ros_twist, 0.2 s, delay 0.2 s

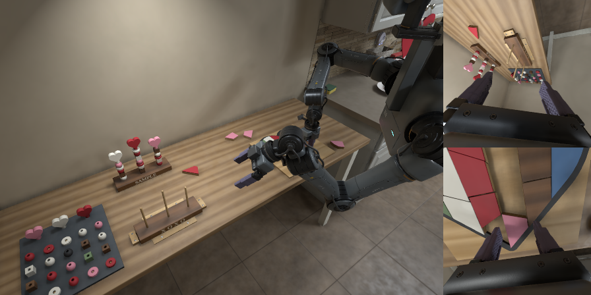R 335 -181 54, -1 0 -100, -65 -76 0, 62. L 578 332 298, 70 11 -71, -27 95 -12, 94. Base. Camera 455 923 903, 23 -73 -64, -96 -29 -1

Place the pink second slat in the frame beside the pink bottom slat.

right_twist: {linear: {x: 0.220, y: -0.055, z: 0.001}, angular: {x: 0.00, y: 0.00, z: -0.55}}
right_gripper: {position: 0.062}
left_twist: {linear: {x: 0.000, y: 0.000, z: 0.000}, angular: {x: 0.00, y: 0.00, z: 0.00}}
left_gripper: {position: 0.094}
cmd_vel: {linear: {x: 0.000, y: 0.000}, angular: {z: 0.00}}
